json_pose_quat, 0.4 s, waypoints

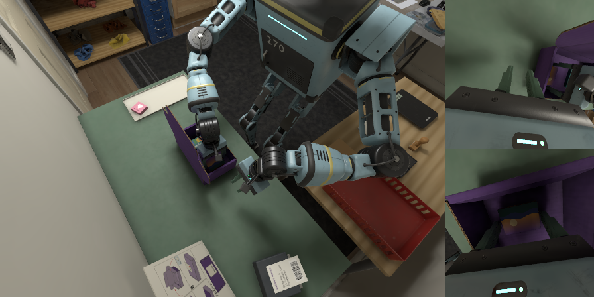R 528 74 25, 2 17 -99, 99 -13 0, 83. L 556 240 123, 32 -25 -91, -13 -97 22, 28. Base. Camera 789 378 857, -35 -34 -87, -75 66 4
{"right": {"position": [0.528, 0.074, 0.025], "rotation": [0.058, -0.750, -0.656, -0.063], "gripper": 0.083}, "left": {"position": [0.556, 0.240, 0.123], "rotation": [0.120, 0.977, -0.045, 0.169], "gripper": 0.028}, "base": [0.000, 0.000, 0.000]}

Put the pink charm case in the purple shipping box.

{"right": {"position": [0.523, 0.060, 0.124], "rotation": [0.057, -0.759, -0.646, -0.066], "gripper": 0.076}, "left": {"position": [0.557, 0.240, 0.124], "rotation": [0.120, 0.977, -0.045, 0.170]}}
